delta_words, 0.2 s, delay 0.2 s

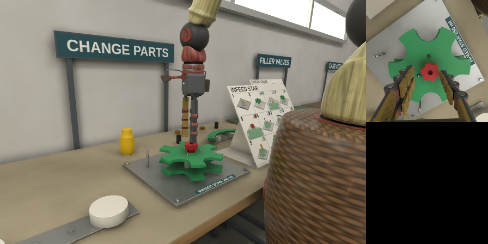R 29 189 647, 0 100 0, 17 0 -99, 50. Base. Camera 1140, 1 23 97, 100 -2 0

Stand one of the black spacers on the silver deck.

R left 19 up 4 away 106 ccw 14 close 3 B500500500
